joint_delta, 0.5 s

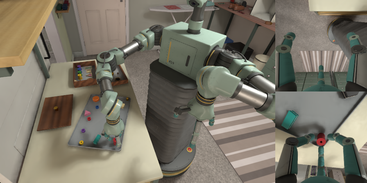R joints 82 8 -95 71 -125 98 83, 555 -1 42, 0 1 -100, -66 75 1, 41, tips 0 -29 147, 24 14 146, -25 14 147. L joints 101 60 -82 129 -118 124 -62, 364 271 240, 0 0 -100, 0 -100 0, 142, tips 0 82 147, 71 -41 147, -71 -41 147. Torso joints 392. Base. Camera 802 389 764, -53 -53 -66, -72 69 3

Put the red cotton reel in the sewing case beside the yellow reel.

R499501500501499499501490t500505500i496498500m505498500 B500500500
